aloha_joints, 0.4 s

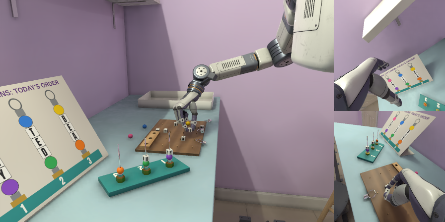R joints -11 61 -9 98 96 -53 -36, 397 -343 53, -20 28 -94, 80 60 0, 2, tips 15 33 124, 16 57 125, 7 43 69, -10 40 61, -21 40 56. L joints 102 10 -71 76 62 -97 61, 624 -19 495, 0 0 -100, -100 0 0, 96, tips 15 12 123, 21 -106 124, 4 -106 125, -13 -107 122, -28 -104 102. Torso joints 790. Camera 281 565 364, 21 -94 -26, -98 -21 -2
[1.772, 0.174, -1.239, 1.335, 1.085, -1.689, 1.058, 1.00, 0.015, 0.012, 0.123, 0.021, -0.106, 0.124, 0.004, -0.106, 0.125, -0.013, -0.107, 0.122, -0.028, -0.104, 0.102, -0.187, 1.057, -0.160, 1.719, 1.683, -0.921, -0.624, 0.02, 0.015, 0.033, 0.124, 0.016, 0.057, 0.125, 0.007, 0.043, 0.069, -0.010, 0.040, 0.061, -0.021, 0.040, 0.056, 0.790]

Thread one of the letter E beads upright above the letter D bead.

[1.772, 0.174, -1.239, 1.335, 1.085, -1.690, 1.058, 1.00, 0.015, 0.012, 0.123, 0.021, -0.106, 0.124, 0.004, -0.106, 0.125, -0.013, -0.107, 0.122, -0.028, -0.104, 0.102, 0.005, 1.014, -0.303, 1.881, 1.483, -0.961, -0.319, 0.00, 0.017, 0.046, 0.120, 0.018, 0.045, 0.121, 0.007, 0.043, 0.065, -0.009, 0.041, 0.057, -0.021, 0.041, 0.052, 0.790]
